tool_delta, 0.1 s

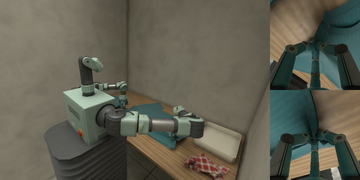R 320 687 771, 0 100 0, -25 0 -97, 3, tips 0 -11 143, 8 3 142, -8 4 143. L -112 648 1193, 0 100 0, 71 0 71, 0, tips 0 9 144, 5 -3 141, -5 -2 141. Base. Camera 1531, 1 36 93, 100 -2 0

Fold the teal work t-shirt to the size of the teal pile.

R499502475500500500511t500519488i476488481m525487481 L500499487500500500517t500480487i478513482m522512482 B500500500
